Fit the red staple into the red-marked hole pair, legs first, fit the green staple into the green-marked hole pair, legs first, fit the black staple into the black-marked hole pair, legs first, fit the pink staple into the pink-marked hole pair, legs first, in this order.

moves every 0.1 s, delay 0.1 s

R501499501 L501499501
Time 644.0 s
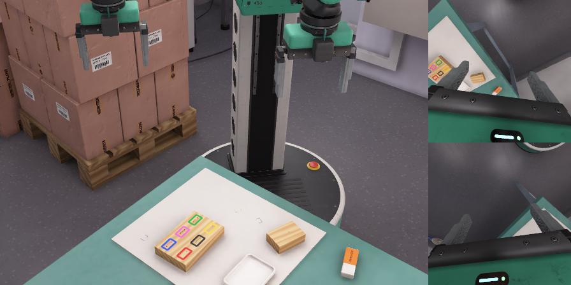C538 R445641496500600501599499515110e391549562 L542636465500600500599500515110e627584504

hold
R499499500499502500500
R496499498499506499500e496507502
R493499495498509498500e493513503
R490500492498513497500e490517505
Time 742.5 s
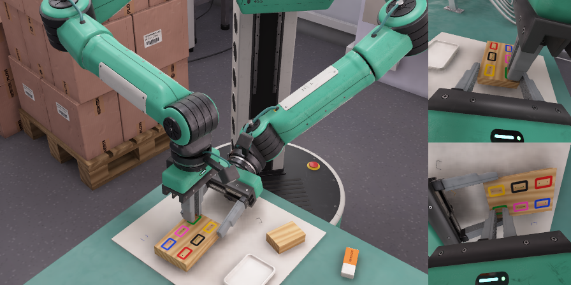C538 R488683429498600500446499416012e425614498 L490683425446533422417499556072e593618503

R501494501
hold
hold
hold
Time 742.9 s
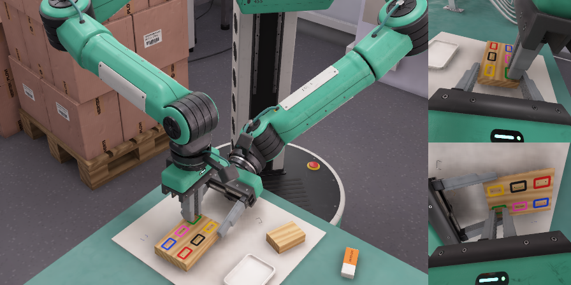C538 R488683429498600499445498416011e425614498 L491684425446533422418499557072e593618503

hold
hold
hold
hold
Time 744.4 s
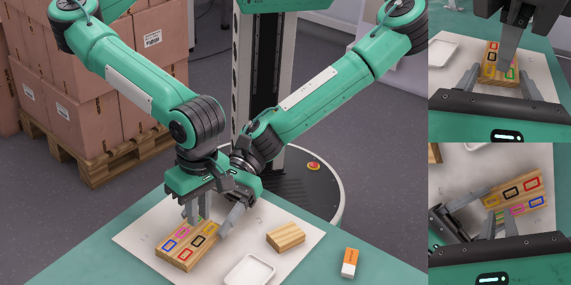C538 R491682425498600500424499434016e430614495 L491685425447534422417500556072e593618503

R506499494499519501500
R504499496500519501500
R503499498500518500500
R502498499499518500500
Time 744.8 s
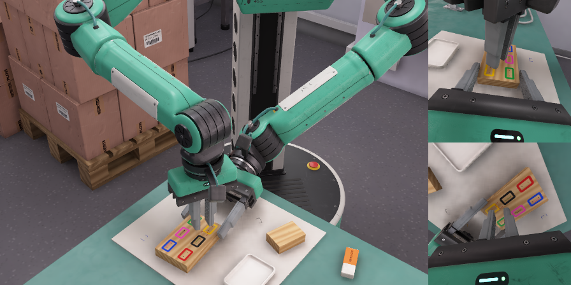C538 R493682423498600500411498454016e433615493 L491685425447534422417500556072e593618503

R502499500499519500500
R501499500500519500500
R500500501500519500500
R501501501500519500500
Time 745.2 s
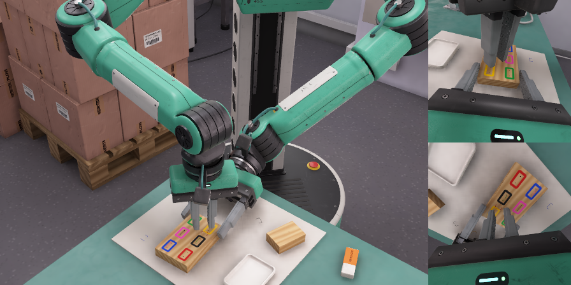C538 R493682422498600500401498483016e434616493 L491685425447534422417500556072e593618503

R501502501500518500500
R501501501500518500500
R500501501500519500500
R501502501500519500500
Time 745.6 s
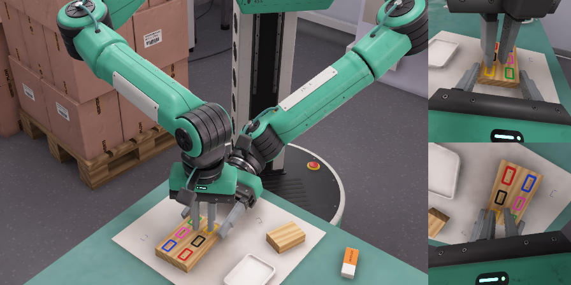C538 R493683422498600501401498510016e434617493 L491685425447534422417500556072e593618503

R501503501500519500500
R501502502500517500500
R501500502500511500500
R501499501
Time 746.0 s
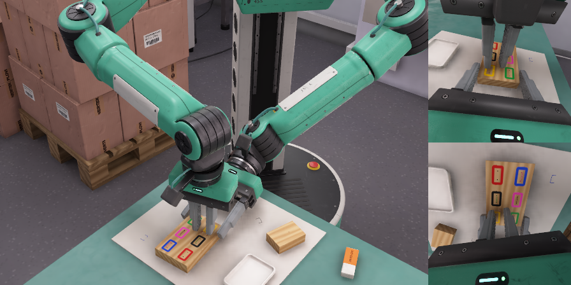C538 R493684422498600501407498535016e435618493 L491685425447534422417500556072e593618503

hold
hold
R502499500
R504499500500500501500
R504499500
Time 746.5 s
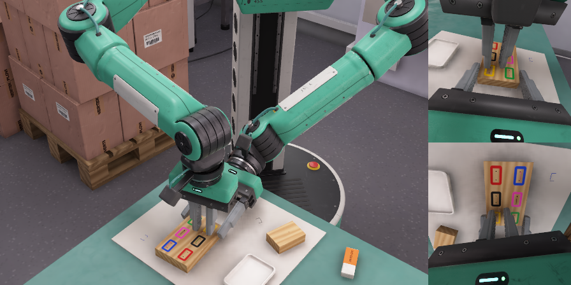C538 R493684422498600501407498537016e435618493 L491685425447534422417500556072e593618503

R502500501
R500500501
hold
hold
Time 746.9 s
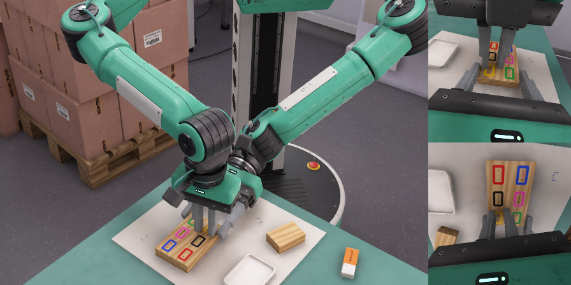C538 R494685422497600501407497537016e436618493 L491685425447534422417500556072e593618503

hold
R501499501
hold
R501500501
R501500501
R500500501
R499499502
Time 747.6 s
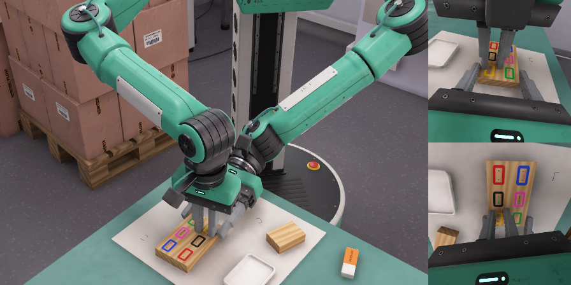C538 R494685422497600501407497537016e436619493 L491685425447534422417500556072e593618503

R498499503
R497499503
R497499503
R497499503
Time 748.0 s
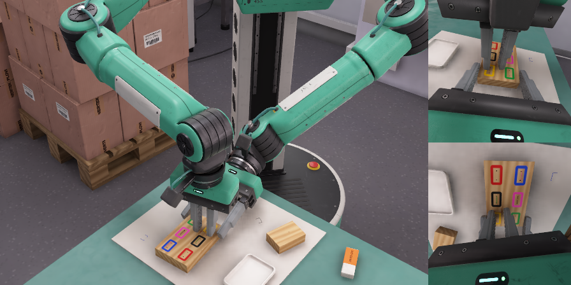C538 R493685422498600501407497537016e435619493 L491685425447534422417500556072e593618503

hold
hold
R500499501
hold
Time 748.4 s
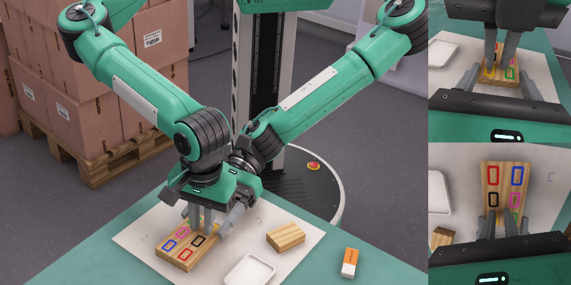C538 R493685423498600501407497537016e434619494 L491685425447534422417500556072e593618503

hold
hold
R499499502
R498499502
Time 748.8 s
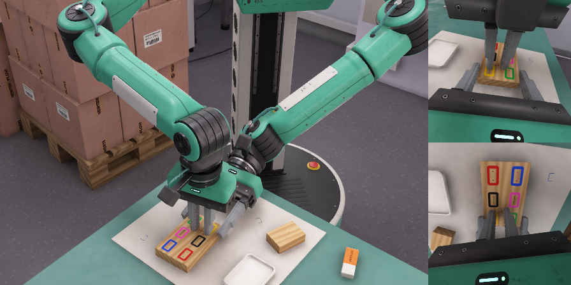C538 R492685423498600501407497537016e434619494 L491685425447534422417500556072e593618503

R497499503
R496499503
R496499503
R497499503
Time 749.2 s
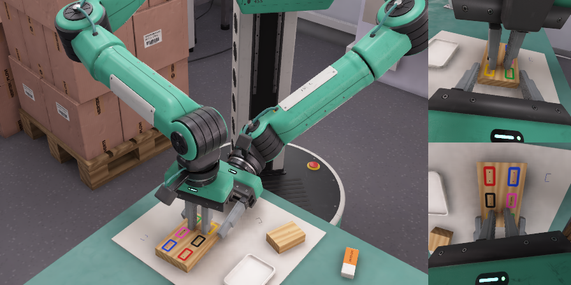C538 R491685423498600501407497537016e433619494 L491685425447534422417500556072e593618503

R498499502
R499499502
R500497501
R501495501500498500500
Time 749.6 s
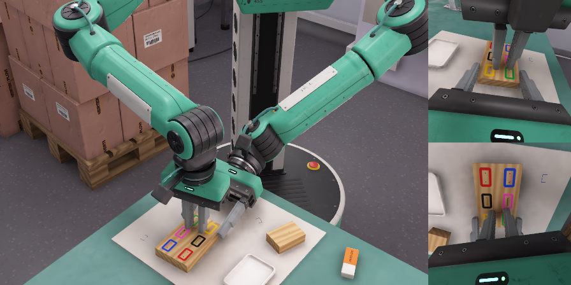C538 R490685424498600501407497537016e432619495 L491685425447534422417500556072e593618503

R501494501500492500500
R501495501500485500500
R501497500500481500500
R501498500500480500500
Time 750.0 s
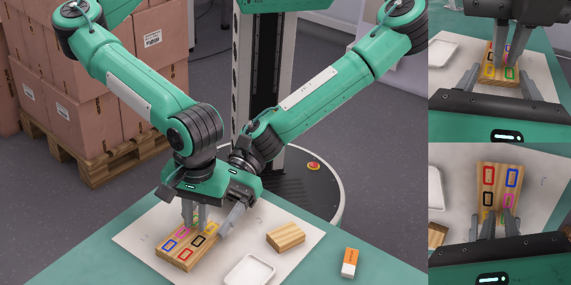C538 R490684424498600501404497526016e431618495 L491685425447534422417500556072e593618503

R501498501500480500500
R500498501500480499500
R500498501500481499500
R500499501500481500500
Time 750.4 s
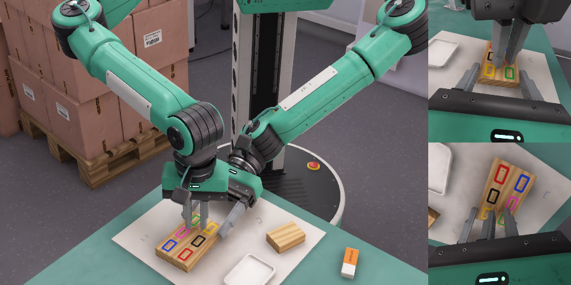C538 R490683424498600501400498497016e431617495 L491685425447534422417500556072e593618503

R501499500500481500500
R501499500500480500500
R501498501500480500500
R501498501500481500500
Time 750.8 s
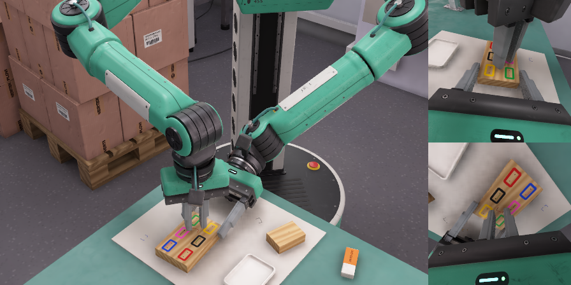C538 R490683423498600501405499470016e431617495 L491685425447534422417500556072e593618503

R500498500500481500500
R501499500500480499500
R501499501501480499500
R500499501501481500500
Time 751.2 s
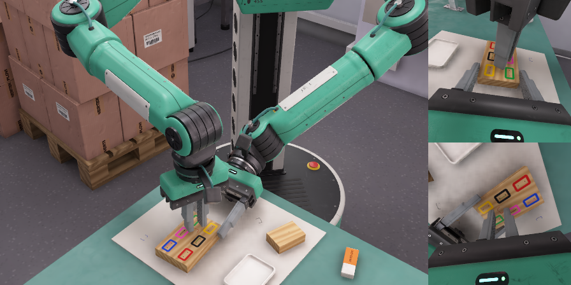C538 R490683423499600501417500444016e431616495 L491685425447534422417500556072e593618503

R501499501500481500500
R501499501500481500500
R501499501500480500500
R501500501500480500500
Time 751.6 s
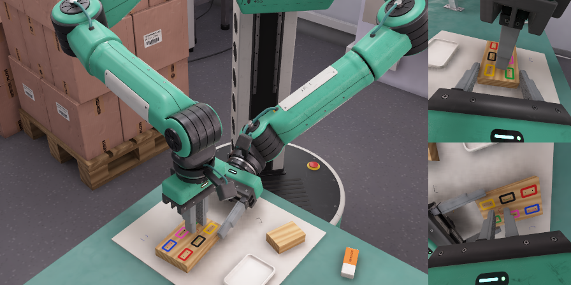C538 R490683423499600502436501423016e431616494 L491685425447534422417500556072e593618503

R501501501500481500500
R500501500500482500500
R500500500500488499500
R501499501
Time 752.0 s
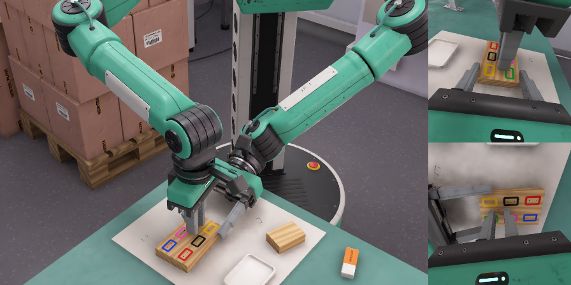C538 R490684423499600502460501408016e432616494 L491685425447534422417500556072e593618503

R501499501500500500500
hold
hold
R500500501
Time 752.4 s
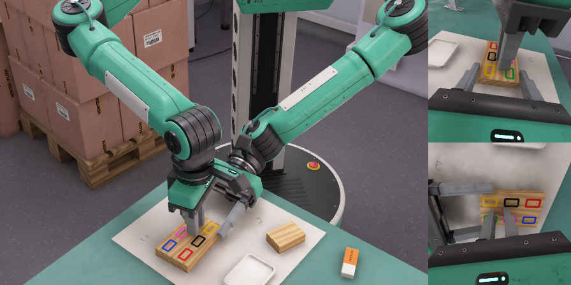C538 R490684423499600502464502407016e432616494 L491685425447534422417500556072e593618503

R500501502
R500501502
R501501501
R501500501
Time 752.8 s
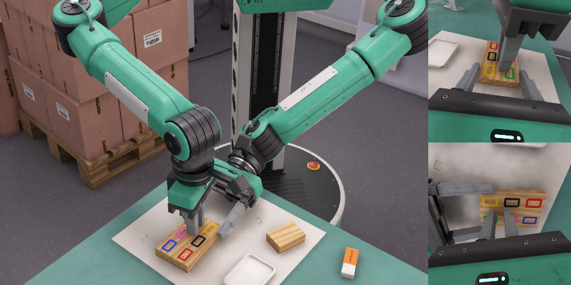C538 R489685423499600502463502407016e432616494 L491685425447534422417500556072e593618503

R502500502500499500500
R502499503500494500500
R502499504500488500500
R501499504500484500500
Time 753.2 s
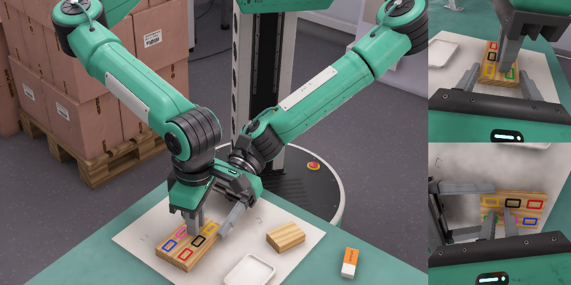C538 R490685423499600502469502405016e432616494 L491685425447534422417500556072e593618503

R501499504500483500500
R501499504500484500500
R501499504500484500500
R500499503500484500500
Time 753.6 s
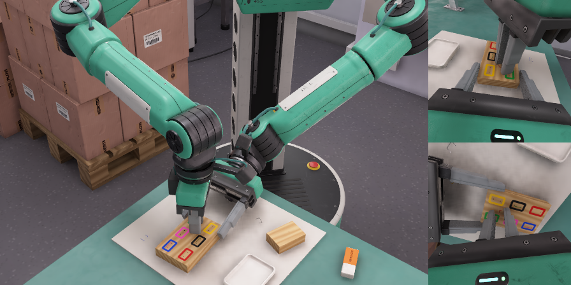C538 R490685424499600502489502401016e431616495 L491685425447534422417500556072e593618503

R500499503500484500500
R501499503500484500500
R501499504500485500500
R500499504500491500500
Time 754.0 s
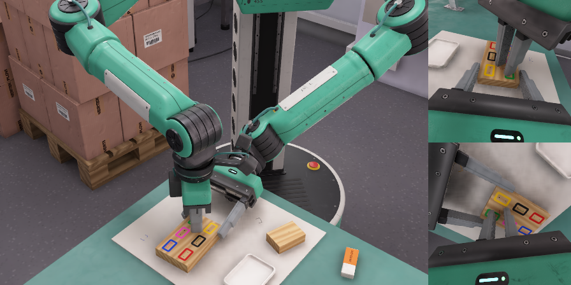C538 R490685425499600502515502401016e430615495 L491685425447534422417500556072e593618503

R500499504
R500499504
R500499504
hold
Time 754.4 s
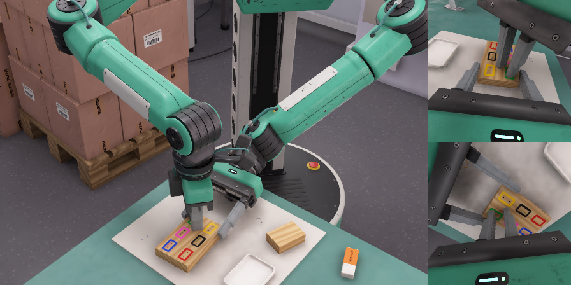C538 R489685427499600502520502402016e429615496 L491685425447534422417500556072e593618503

hold
hold
L500499501500500500516
hold
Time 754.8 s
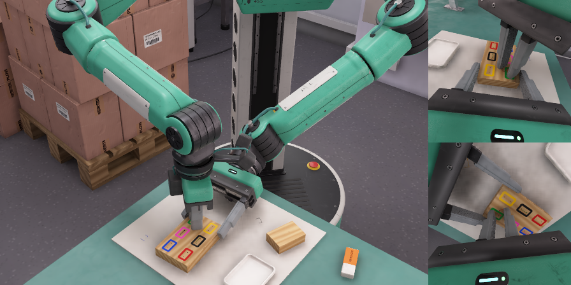C538 R489685427499600502520502402016e429615496 L491685425447534422417500556072e593618503

hold
L501498501
L502497502
L504496504
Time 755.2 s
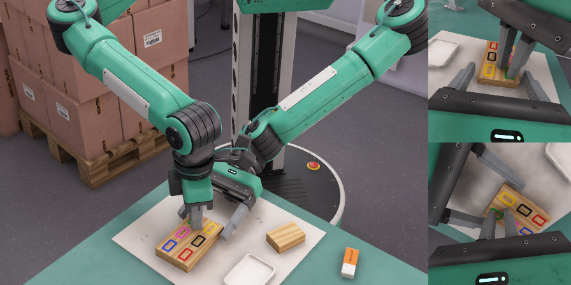C538 R489685427499600502520502402016e429615496 L491685425447534422417500556088e592617503

L507495509
L511493515
L516490521
L523484527
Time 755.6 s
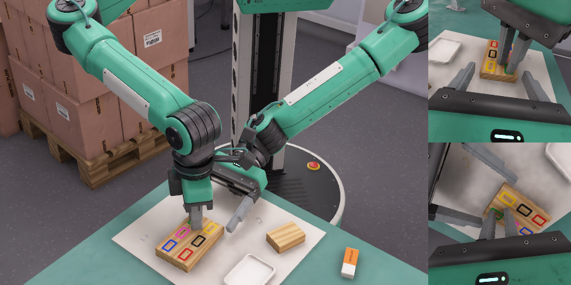C538 R489685427499600502520502402016e429615496 L494683430447534422417500556088e596615502

R501499502 L531479522
R500499504 L537476510
R500499505 L540476499
R499499507e498497500 L541476496e537478503
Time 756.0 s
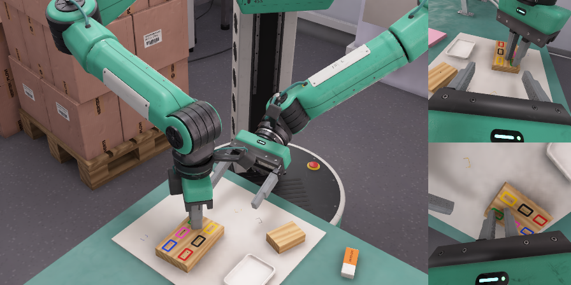C538 R489685428499600502520502402016e428615496 L507674437447534422417500556088e611608501

R499499508 L539477496e535479504
R499499509 L535478497e531482505
R499499509 L527483498e525487505
R499499509 L519488499e517491504
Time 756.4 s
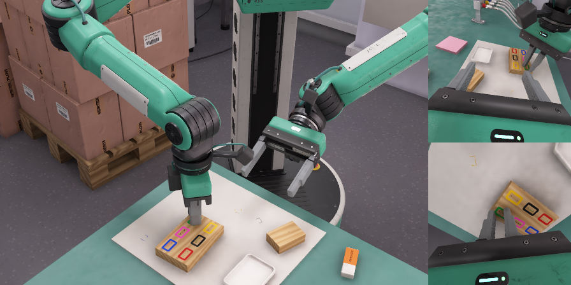C538 R489685430499600502520502402016e426614497 L522666435447534422417500556088e625599503

R499499508 L511493499e508495502
R499499508 L505495500e504497501
R500500507 L502499501e500502500
R500499506 Le500502500
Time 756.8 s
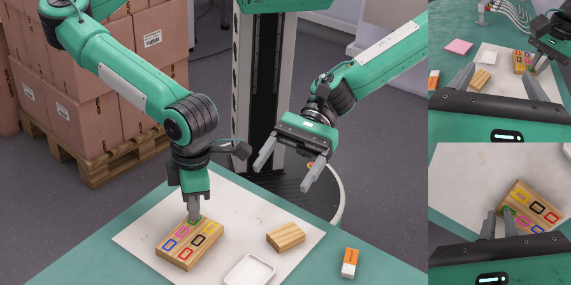C538 R488685433499600501520502402016e424614498 L526663435447534422417500556088e630595504

R500499504
R500499503
R500499503
hold
